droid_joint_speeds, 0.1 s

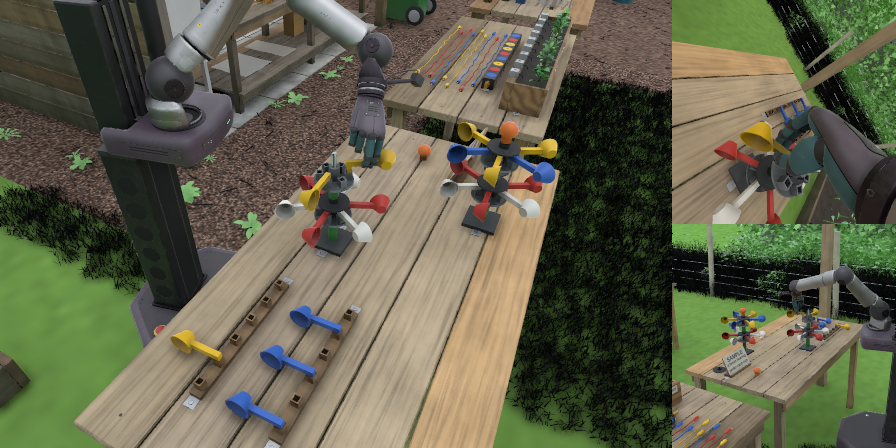R joints -39 49 -59 85 1 56 66, 583 -97 256, -13 -8 -99, 26 -96 4, 7, tips 15 34 124, 23 56 125, 7 56 126, -10 43 56, -22 42 51. Torso joints 687. Base. Camera 695 -961 827, -15 73 -66, 97 22 2

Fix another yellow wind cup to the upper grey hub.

[0.00, 0.01, 0.01, 0.00, 0.00, -0.01, 0.00, 1.00, 0.000, 0.021, -0.010, 0.000, 0.000, 0.000, 0.001, -0.017, -0.007, 0.000, 0.000, 0.000, 0.000, 0.000, 0.000, 0.000, 0.000, 0.000, 0.00]
